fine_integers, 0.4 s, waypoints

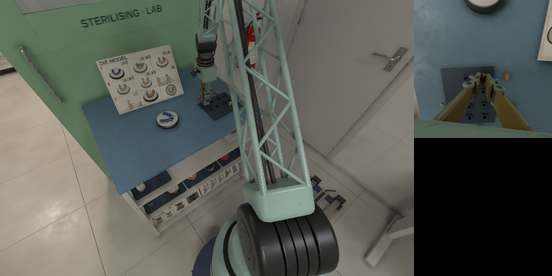R 779 -353 44, 0 0 -100, 98 -19 0, 16. Base. Camera 43 165 761, 52 -37 -77, -58 -81 0
77910,-35305,4352,24194,20027,29,1618,0,0,0

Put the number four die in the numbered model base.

77945,-35017,6045,24196,20028,30,886,0,2,0
